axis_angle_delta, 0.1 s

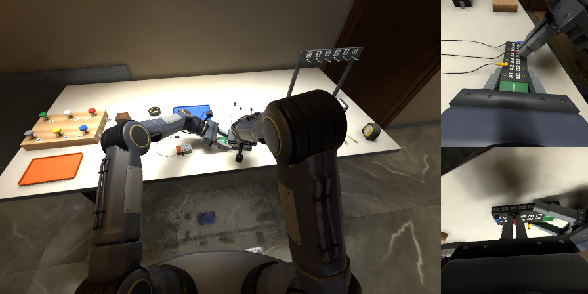R 582 -105 40, 51 -7 -86, 14 99 0, 7. L 608 -54 17, -12 -86 -50, -99 14 0, 55. Camera 48 -2 633, 65 -2 -76, -3 -100 0

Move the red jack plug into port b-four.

right position: -0.1 0.0 -1.0; rotation: 0.17 0.98 0.05 0.8; gripper: 0.0
left position: -0.1 0.1 -1.2; rotation: 1.00 0.02 0.04 1.4; gripper: 4.5
